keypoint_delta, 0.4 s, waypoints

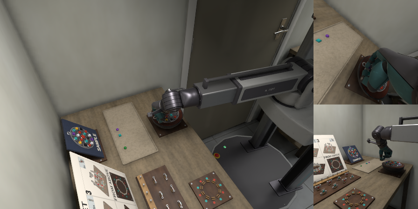R 4 751 678, 1 100 -3, -37 3 93, 0, tips 18 37 104, 19 58 103, 7 33 76, -8 29 68, -17 31 61. Base. Camera 828, 0 69 72, 100 0 0

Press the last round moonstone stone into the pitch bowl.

R431537464498500503498500503t501502498i501497499m500500500r500500499l501500501 B500500500
